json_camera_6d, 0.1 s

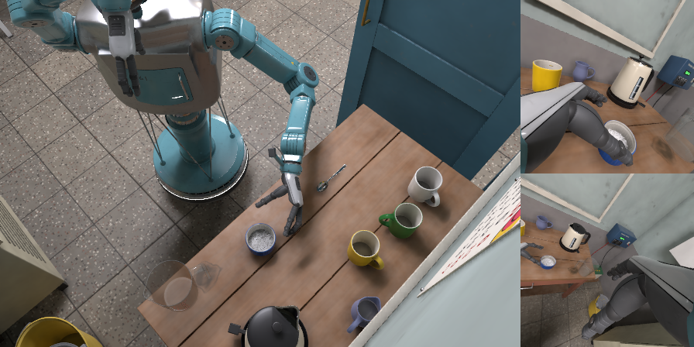R -276 -233 967, 5 46 89, -2 89 -45, 96, tips 15 -12 123, 21 106 124, 4 106 125. L 36 128 1222, -64 75 14, -67 -64 37, 96, tips 15 12 123, 21 -106 124, 4 -106 125. Camera 2048, -5 -46 -89
{"right": {"position": [-0.276, -0.233, 0.967], "rotation": [0.999, -0.006, -0.051, -0.017, 0.890, -0.455], "gripper": 0.096, "thumb": [0.015, -0.012, 0.123], "index": [0.021, 0.106, 0.124], "middle": [0.004, 0.106, 0.125]}, "left": {"position": [0.036, 0.128, 1.222], "rotation": [-0.372, -0.144, -0.917, -0.671, -0.641, 0.373], "gripper": 0.096, "thumb": [0.015, 0.012, 0.123], "index": [0.021, -0.106, 0.124], "middle": [0.004, -0.106, 0.125]}}

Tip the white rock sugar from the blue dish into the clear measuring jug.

{"right": {"position": [-0.276, -0.233, 0.967], "rotation": [0.999, -0.005, -0.051, -0.018, 0.890, -0.455], "gripper": 0.096, "thumb": [0.015, -0.012, 0.123], "index": [0.021, 0.106, 0.124], "middle": [0.004, 0.106, 0.125]}, "left": {"position": [0.048, 0.123, 1.234], "rotation": [-0.350, -0.143, -0.926, -0.690, -0.629, 0.358], "gripper": 0.096, "thumb": [0.015, 0.012, 0.123], "index": [0.021, -0.106, 0.124], "middle": [0.004, -0.106, 0.125]}}
